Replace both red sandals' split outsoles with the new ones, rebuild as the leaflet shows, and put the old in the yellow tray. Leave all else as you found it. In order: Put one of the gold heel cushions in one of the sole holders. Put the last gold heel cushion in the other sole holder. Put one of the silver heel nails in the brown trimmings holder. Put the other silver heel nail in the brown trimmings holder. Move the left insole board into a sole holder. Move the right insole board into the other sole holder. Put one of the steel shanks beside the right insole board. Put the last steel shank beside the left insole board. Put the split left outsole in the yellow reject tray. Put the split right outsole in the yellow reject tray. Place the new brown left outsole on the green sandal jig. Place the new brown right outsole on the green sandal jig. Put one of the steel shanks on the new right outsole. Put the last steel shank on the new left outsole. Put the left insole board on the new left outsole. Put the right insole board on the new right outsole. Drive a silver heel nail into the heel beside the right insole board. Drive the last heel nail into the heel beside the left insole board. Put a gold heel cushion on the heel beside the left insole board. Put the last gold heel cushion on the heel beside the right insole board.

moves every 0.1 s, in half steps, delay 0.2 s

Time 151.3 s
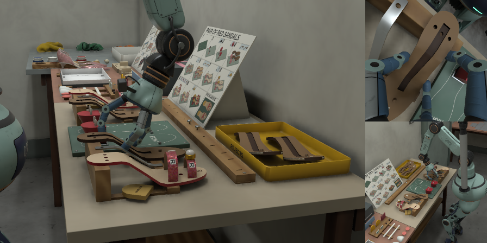C515 R466577502451585482461498592072t500459646i538524647m460524646e462444505

R512472528499500501500
R523476555499500504500
R533480575497500506500
R538486585497500506500
R538488585500502506500
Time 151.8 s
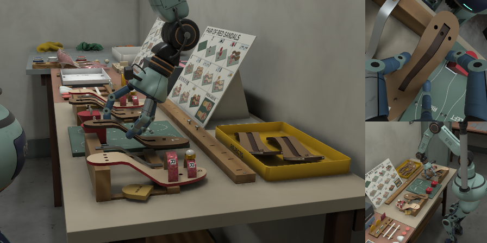C515 R470570512449584480461498592071t500461646i539523647m461524647e460443509

R535490577500502506500
R527492561
R517496541500500503500
R508496521
hold
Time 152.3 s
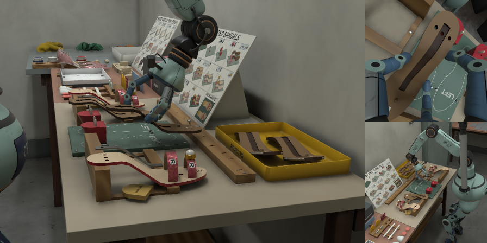C515 R478568530446582480462498592070t500462646i539523647m461524647e462450517

hold
hold
B500501500
B498504500
B495510500
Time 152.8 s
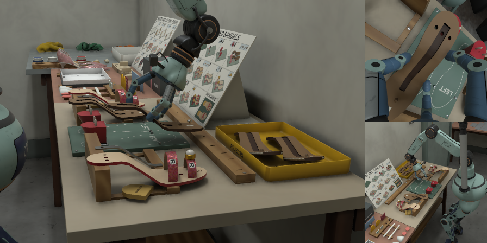C515 R478568531445581480462497592070t500462646i539523647m461524647e462451518

R499500501 B492516500
B490522501
B487528501
B485532500
B484533500
